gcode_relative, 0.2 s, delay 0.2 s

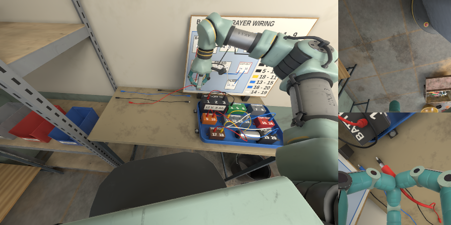R 531 -230 176, -3 1 -100, -19 98 1, 1, tips 0 -7 131, 9 4 133, -8 3 133. L 220 384 325, 0 0 -100, 0 -100 0, 142, tips 0 82 147, 71 -41 147, -71 -41 147. Base. Head -10 50. Camera 101 -11 530, 63 -11 -77, -17 -99 0

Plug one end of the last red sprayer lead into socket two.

T1 G91 G1 X4.4 Y-30.6 Z-25.3 A8.0 B1.1 C0.6 S0.0
T2 G91 G1 X0.0 Y-1.0 Z0.4
